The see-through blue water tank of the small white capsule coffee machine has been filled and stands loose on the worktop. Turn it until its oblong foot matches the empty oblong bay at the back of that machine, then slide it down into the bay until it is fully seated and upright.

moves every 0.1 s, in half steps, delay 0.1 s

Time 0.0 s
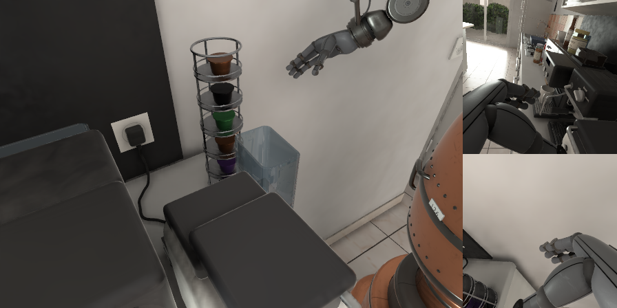C540 R539574405430555454466532589080t513490603i518589604m503590605r489590602e611473411 L534546256437547563571501570080t513510603i518411604m503411605r489410602e617467276

hold
Rt500499500i500502500
Rt500493497i500508496m500505498r500502499
Rt499487493i500516491m500512493r500508496
Rt500482488i500517488m500514490r500515491
Rt499485489i500516488m500513490r500516489
Rt501491492i500508492m500511491
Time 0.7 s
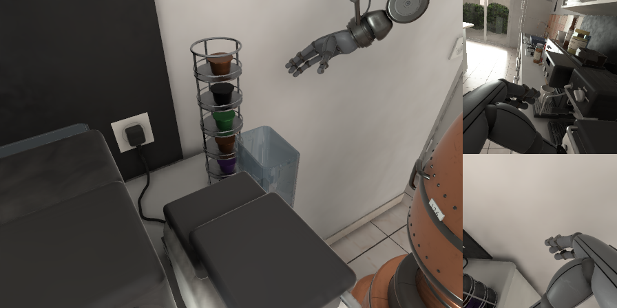C540 R539574405430555454466532589080t512476596i518603597m503601598r489600597e611473411 L534546256437547563571501570080t513510603i518411604m503411605r489410602e617467276

Ri500505495r500507494
Rt501498497r500505496
Rr500503497
R496496487504498499500
R491490463509498495500
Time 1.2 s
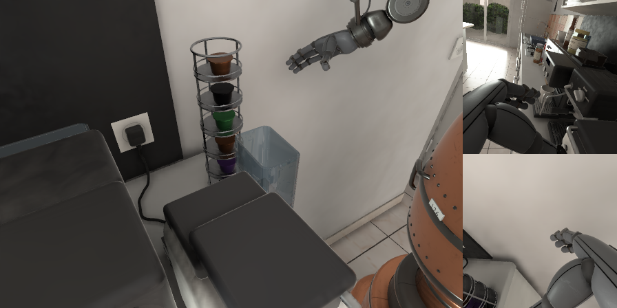C540 R539574405430555454466532589080t513469589i518610590m503610591r489611588e611473411 L534546256437547563571501571080t513510603i518411604m503411605r489410602e617467276

R484480434516496491500
R481468410521494487500
R480458399523494485500
R480454399525494484500
R481456408523494487500
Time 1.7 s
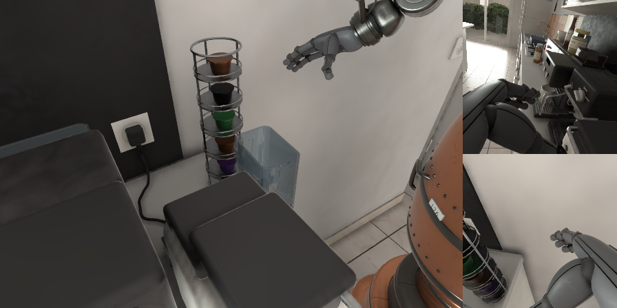C540 R534567385439569461465520591080t513469589i518610590m503610591r489611587e613469392 L534546256437547563571500571080t513510603i518411604m503411605r489410602e617467276

R479462415523494487500e527502408
R477468423523494485500e508506452
R476474426525494480500
R473482425531494472500
R466494422537494464500
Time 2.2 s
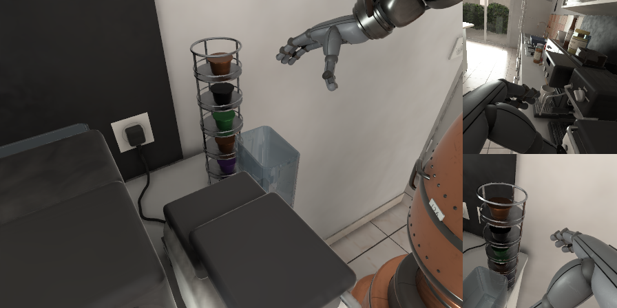C540 R528559364453585476461504592080t513469589i518610590m503610591r489611587e617469372 L534546256437547563571501571080t513510603i518411604m503411605r489410602e617467276

R455508426539492461500
R449516436533492465500
R451520456524494476500
R465516475513494488500
R484506490505496496500
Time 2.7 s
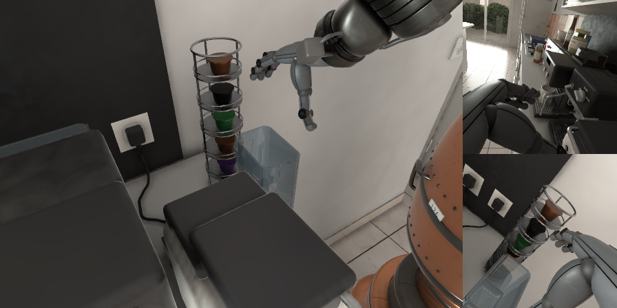C540 R518563348481598501455490589080t513469589i518610590m503610591r489611587e600484361 L534546256437547563571500571080t513510603i518411604m503411605r489410602e617467276

hold
hold
R501498502500500500500
hold
hold
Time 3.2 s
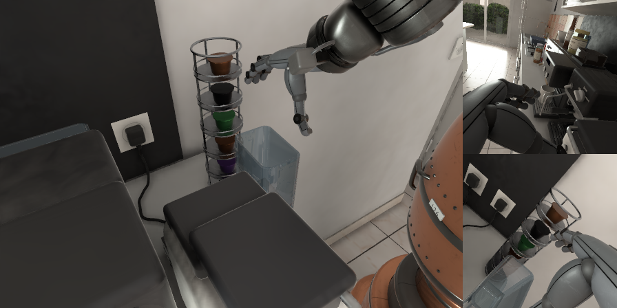C540 R517563348482598502454490588080t513469589i518610590m503610591r489611587e598487360 L534546256437547563571500571080t513510603i518411604m503411605r489410602e617467276

hold
R493530504500502500500
R486560508500504500500e478532484
R484574509e477538480
R489572505498502501500
R497562503
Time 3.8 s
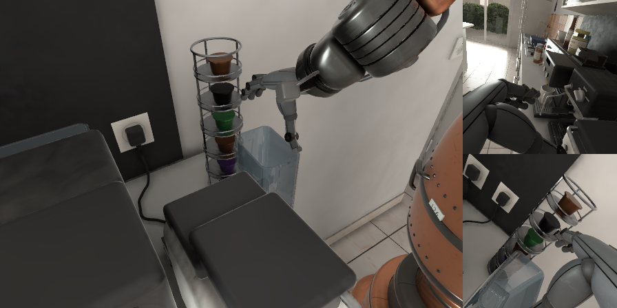C540 R514573349482598502455490589080t513469589i518610590m503610591r489611587e595492357 L534546256437547563571500571080t513510603i518411604m503411605r489410602e617467276

R502550499
R503534497
R503522495
hold
hold
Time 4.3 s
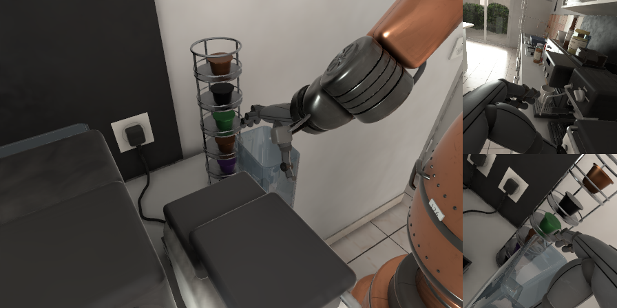C540 R514585349482598502456490589080t513469589i518610590m503610591r489611587e591498355 L534546256437547563571500571080t513510603i518411604m503411605r489410602e617467276

Rt500503503i500494505m500494505r500494505
R500500500t500510509i500488509m500488509r500488510
Rt500512509i500488509m500489509
Rm500489508r500488508
R502502499500500500500t500504503i500496502m500500499r500497501
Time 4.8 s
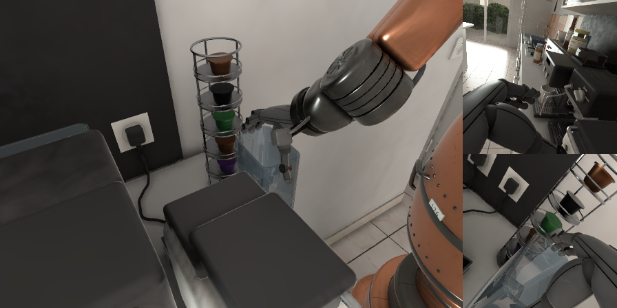C540 R514585349481598502456490589080t513474595i518603596m503602598r489604594e591498355 L534546256437547563571501571080t513510603i518411604m503411605r489410602e617467276

Rt500512506i500490504m500498499r501495502
Rt500525509i500483505m500494499r501494502
Rt500528509i500481506m500491501
Rt499528508i500478507m500487503
Rt499530508i499476508m500487504r500494502
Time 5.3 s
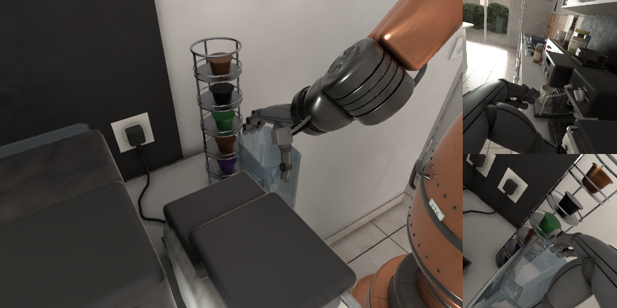C540 R514585349481598502456489589080t515481598i518600597m503600598r490601596e591498355 L534546256437547563571501571080t513510603i518411604m503411605r489410602e617467276

Rt499528507
hold
Rt499527506m501487503
R501504498
R501494498
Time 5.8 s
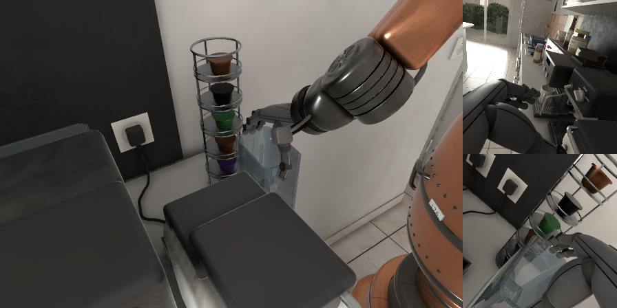C540 R514585349481598502456489589080t514485600i518599598m503599599r489600596e592498355 L534546256437547563571501571080t513510603i518411604m503411605r489410602e617467276

R501482498
R501462498500496500500
R504444499500490500500t498526506i500478506r501496502
R506438498500482500500e525458515
R505444496500476500500 L502498501
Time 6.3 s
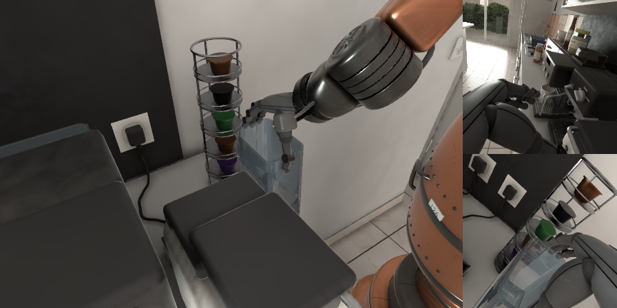C540 R515579348481598502453490588080t513484599i518597599m503597600r490598596e593494357 L534546256437547563571500571080t513510603i518411604m503411605r489410602e617467276

R505456494500472500500t499526506r500495502
R503468495501468502500
R498478494501464502500
R496484495500464500500
R494490495500464500500
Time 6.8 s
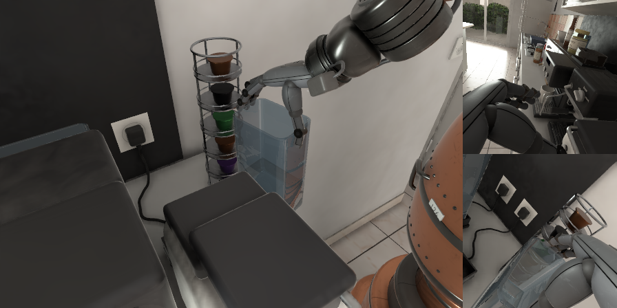C540 R515569347481598496431489572080t512484599i518597599m504597600r490598597e599485362 L534546256437547563571500570080t513510603i518411604m503411605r489410602e617467276

R493496496501464502500
R489498497501464502500t500526506r500494502
R485496498501464502500
R481496499501464502500e495496518
R479496498499464502500
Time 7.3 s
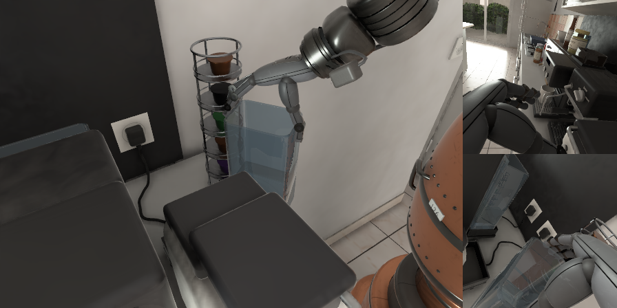C540 R512568345482598490411488545080t513483599i518597600m504596600r490597597e600482369 L534546256437547563571500571080t513510603i518411604m503411605r489410602e617467276

R477494499499464504500
R474494497500464506500
R474496497500464506500
R472498496500466506500
R469496495500466506500t500526506i499480505e474518525
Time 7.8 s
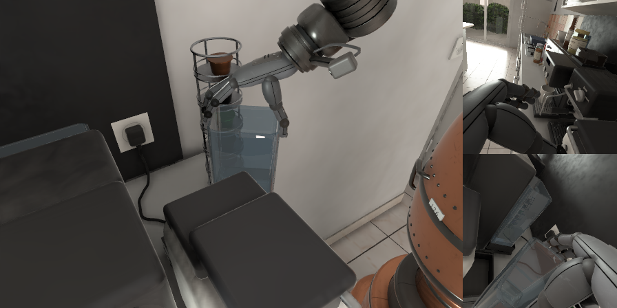C540 R505568344483597483402485512080t513483599i518596600m503596601r490597597e597483373 L534546256437547563571500571080t513510603i518411604m503411605r489410602e617467275

R470496490500464506500e468522541
R469496488498464507500e467526543
R467496487498466507500e467528531
R465494481498466507500e469534509
R465496475499462504500
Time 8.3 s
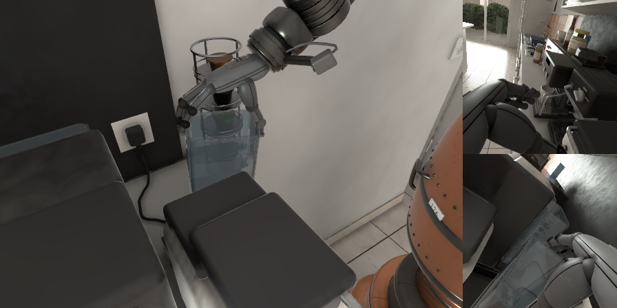C540 R496568341483596477404479481080t514483599i518596600m503596601r490597597e589488381 L534546257437547563571501570080t513510603i518411604m503411605r489410602e617467275

R468496476499468504500
R473494481499474504500
R481496487499480502500
R489496491499486502500t498525507r500495502
R494496493
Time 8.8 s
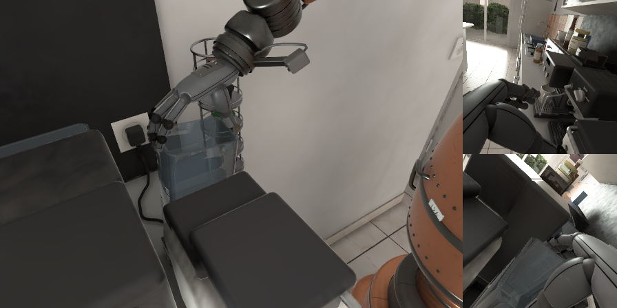C540 R489568336488595471413476456080t514483599i518596600m503595601r490597597e582498379 L534546256437547563571500571080t513510603i518411604m503411605r489410602e617467276

hold
hold
hold
hold
R502494501
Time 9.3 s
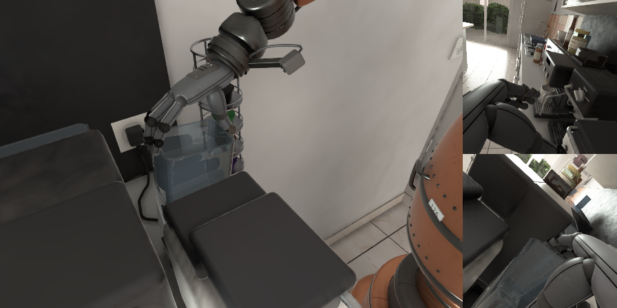C540 R488568335488595471415475454080t513481599i518596600m503595601r489596598e581500379 L534546256437547563571500571080t513510603i518411604m503411605r489410602e617468276

R502492501
hold
hold
hold
hold
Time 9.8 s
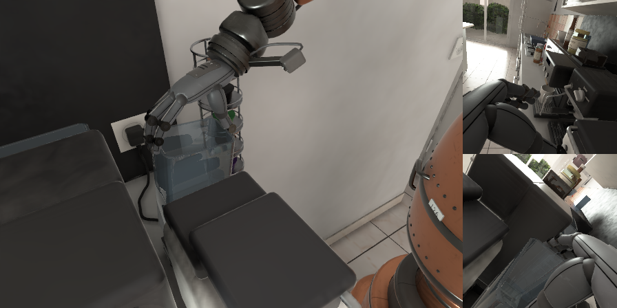C540 R488568335488595471415475454080t513481599i518596600m503595601r489596598e581500379 L534546256437547563571500571080t513510603i518411604m503411605r489410602e617468276

R502498499
R503500497
R505502494
R506500492500498500500
R505500490
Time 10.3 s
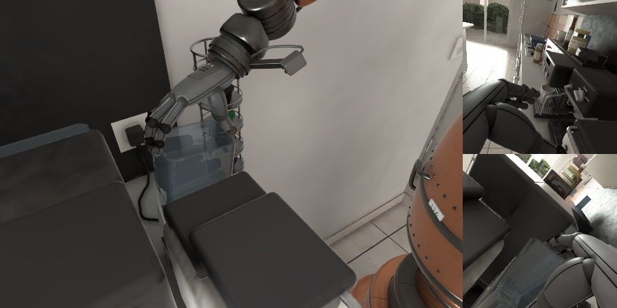C540 R488569334488595471415475454080t513481599i518596600m503595601r489596598e581500379 L534546256437547563571500571080t513510603i518411604m503411605r489410602e617468276

R505500490t499525507i500482505m501490502r500495502
R505500490
R506498492
R506500492
R506500492
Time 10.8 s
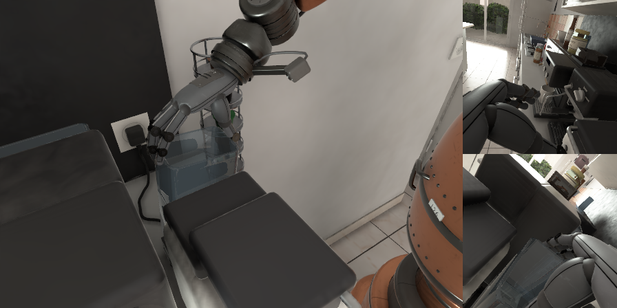C540 R489570332489595471415476453080t513481599i518595600m503595601r489596598e581500378 L534546256437547563571500571080t513510603i518411604m503411605r489410602e617468276

R505500494
R503500497
R502504499
R501506502
R501506502r500494503
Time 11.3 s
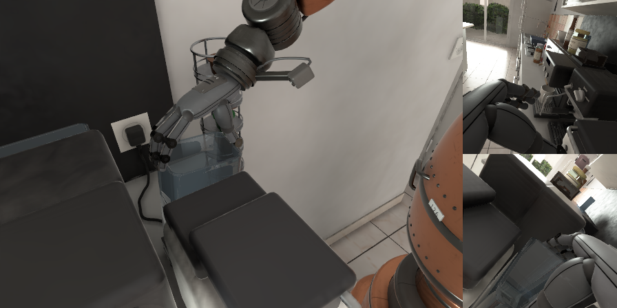C540 R490571330489595471415476453080t513481599i518595600m503595601r490596598e581500378 L534546256437547563571500571080t513510603i518411604m503411605r489410602e617468276

R502502501502500499500
R505500503501500498500
R505498503501500498500r500492503
R505498503501500498500
R505498503501500498500
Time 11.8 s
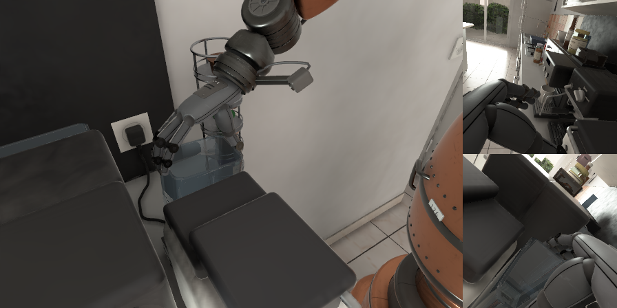C540 R490573331490595472415477453080t513481599i518595600m503595601r489596599e581501377 L534546256437547563571500571080t513510603i518411604m503411605r489410602e617468276

R502500501
R502502499501498498500
R500504500
R498506499501500498500t498526507i499480505m501488502
R496508499t498531506i499477506m501486503
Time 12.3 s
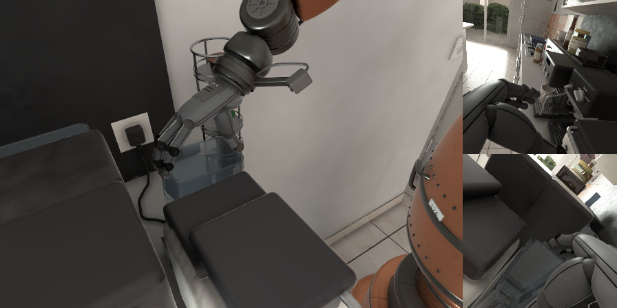C540 R490574330492596472415479452080t513481599i518595600m503595601r489596599e580502376 L534546256437547563571500571080t513510603i518411604m503411605r489410602e617468276

R495506497503500497500
R496504499503500495500
R495504497501500496500
R495504497501500496500
R494504500501500496500
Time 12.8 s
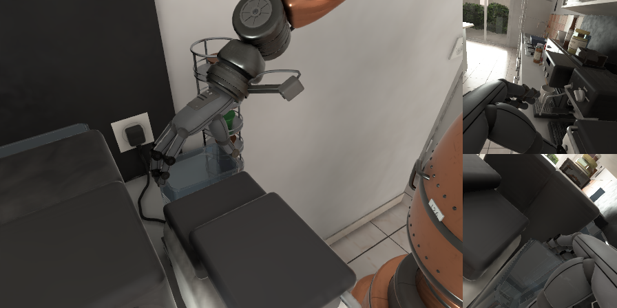C540 R489577330495596473414482452080t513482599i518594601m503594603r489595599e579506373 L534546256437547563571500571080t513510603i518411604m503411605r489410602e617468276

R493504498501500496500
R494504500501500496500
R493504498
R493504498501500498500t499531506m500486502r500492503
R494504500501500496500
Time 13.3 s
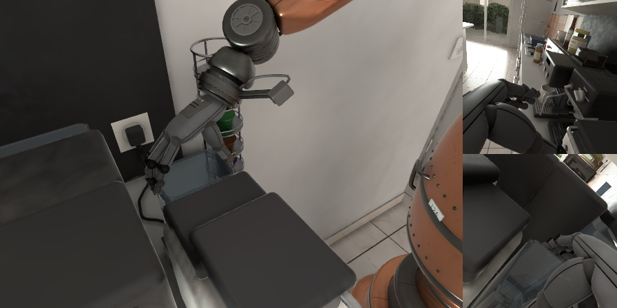C540 R487579329499597474413486452080t513482599i518595601m503594603r489595599e577511371 L534546256437547563571500571080t513510603i518411604m503411605r489410602e617468276

R498504499501500498500
R500506500
R501510502
R501496502
hold
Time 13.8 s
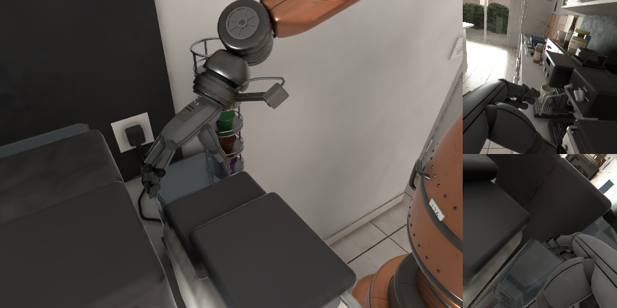C540 R486580329500597475413488452080t514483600i517595601m503595603r489596599e577514370 L534546256437547563571501571080t513510603i518411604m503411605r489410602e617467276

Rt496531505m501485502r501491503
hold
hold
hold
R501500502t496517504i500487504m501492501r500495502
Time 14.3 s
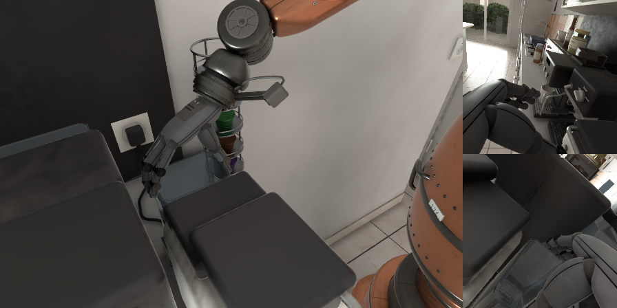C540 R486580329501597475413488452080t514483600i517595601m503595603r489596599e577513370 L534546256437547563571500571080t513510603i518411604m503411605r489410602e617468276

Rt500501500i500499500m500499500r500499500
Rt500498499i500502499m500502499r500502499
Rt500495498i500503498m500503498r500503498
Rt502492495i500508494m500508494r500506495
Rt498489490i500511491m500509492r500511491
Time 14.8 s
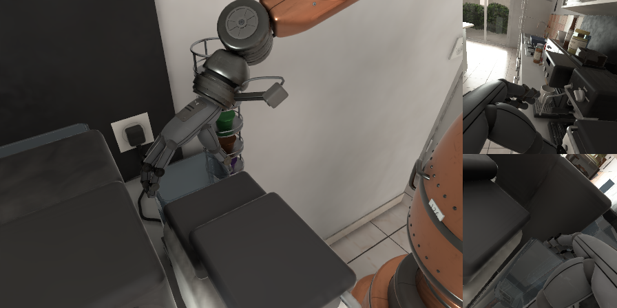C540 R486580329501597475413488452080t515481599i518599599m503598601r489599598e577513370 L534546256437547563571500571080t513510603i518411604m503411605r489410602e617468276

Ri500507494m500509493r500508493
Rt496496494m501505496
Rr500501499
hold
R500490500t498501502i500500501
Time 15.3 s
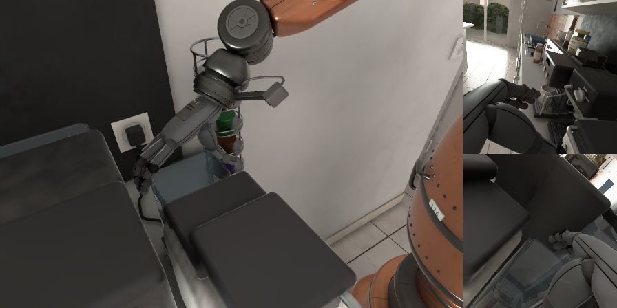C540 R486580329501597475413488452080t513469589i518607592m503608593r489608590e577513370 L534546256437547563571500571080t513510603i518411604m503411605r489410602e617468276

R500472500t499502502
R502456501t500502502
R509448502501500502500t501502502i500499500
R516442504502502508500
R521436508505502517500
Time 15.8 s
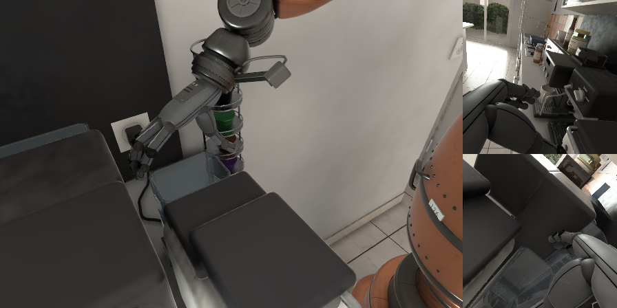C540 R486572329500597475413488452080t512471591i518607593m504608593r489608590e579509370 L534546256437547563571500571080t513510603i518411604m503411605r489410602e617468276

R528440508507504525500
R534450509509504529500
R539464511509504529500
R543478516507504525500
R545486518508504520500
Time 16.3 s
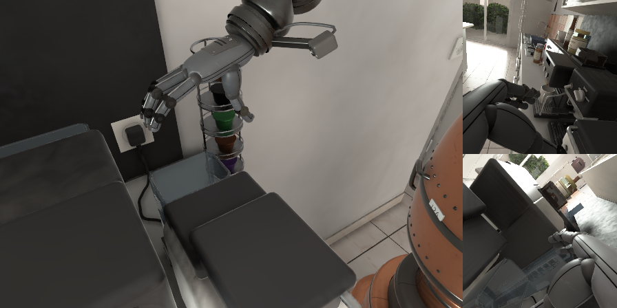C540 R493558332478596482416472454080t512472592i518607592m504608593r489608590e589489377 L534546256437546563571500570080t513510603i518411604m503411605r489410602e617468276

R543486516507504517500
R539490513503502511500
R529494506
hold
R502500499
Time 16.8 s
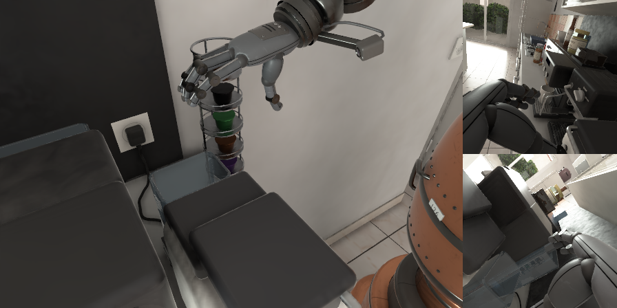C540 R503555336465593487419463454080t512472592i518607592m504608593r489608590e592485397 L534546257437547563571501570080t513510603i518411604m503411605r489410602e617468276

hold
hold
hold
hold
hold
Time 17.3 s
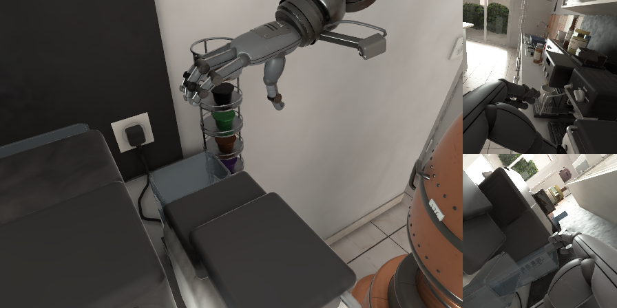C540 R504555336465593487419463454080t512472592i518607592m504608593r489608590e592485397 L534546256437547563571501571080t513510603i518411604m503411605r489410602e617468276

hold
hold
hold
hold
hold
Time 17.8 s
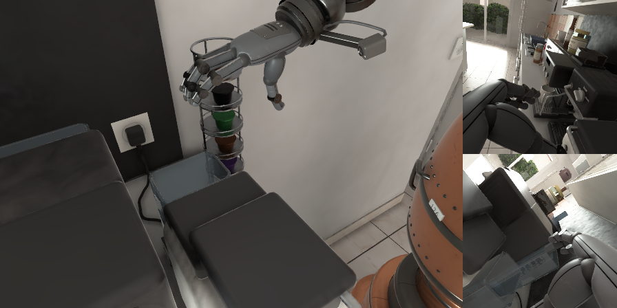C540 R504555336465593487419463454080t512472592i518607592m504608593r489608590e592485397 L534546256437547563571501571080t513510603i518411604m503411605r489410602e617468276

done
